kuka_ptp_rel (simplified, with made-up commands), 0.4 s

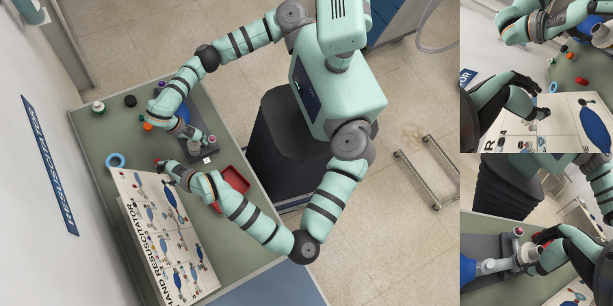R joints 74 16 -41 65 146 -138 -31, 465 4 114, -3 -4 -100, -83 56 1, 44, tips 13 10 104, 20 67 105, 6 68 106. L joints 62 58 -42 104 85 -56 1, 584 128 192, 42 -9 -90, -41 87 -28, 35, tips 13 -16 105, 20 -63 105, 5 -63 105. Torso joints 236. Base. Camera 576 465 1156, -19 -34 -92, -95 30 8

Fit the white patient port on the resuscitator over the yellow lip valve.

R: PTP_REL {A1 -2.95, A2 -0.60, A3 2.41, A4 1.06, A5 -3.79, A6 1.35, A7 -3.17}
R: GRIP(29.8)
